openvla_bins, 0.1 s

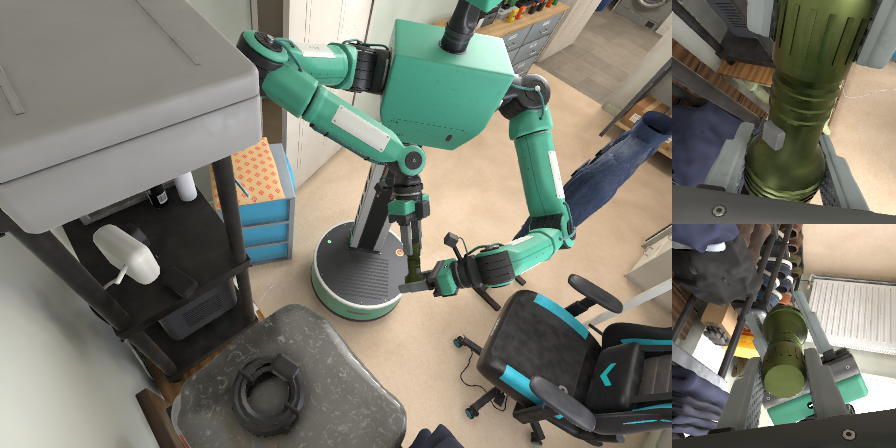R 184 56 861, 13 96 23, 67 -25 70, 32. L 179 149 894, -82 26 51, 44 -27 85, 48. Camera 2021, 13 -57 -81

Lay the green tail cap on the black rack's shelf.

128 128 128 127 124 127 53 128 128 128 128 128 128 89
